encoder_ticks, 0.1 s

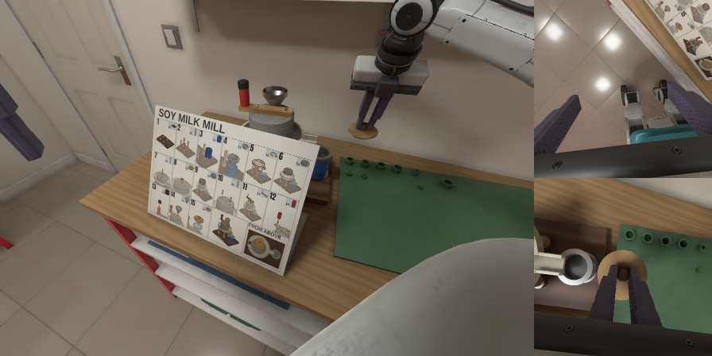R joints 132 80 -115 103 82 -97 66, 444 -511 222, 23 -25 -94, -72 -70 1, 17. L joints 145 27 -115 86 -43 99 -129, 416 146 373, 0 0 -100, 0 -100 0, 128. Torso joints 399. Base. Head -30 43. Camera 142 -42 493, 63 -37 -68, -50 -87 0
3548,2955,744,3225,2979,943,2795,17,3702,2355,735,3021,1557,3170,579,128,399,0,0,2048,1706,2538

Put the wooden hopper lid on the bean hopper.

3530,2857,769,3146,3026,960,2767,0,3701,2355,735,3022,1557,3169,579,128,399,0,0,2048,1706,2538
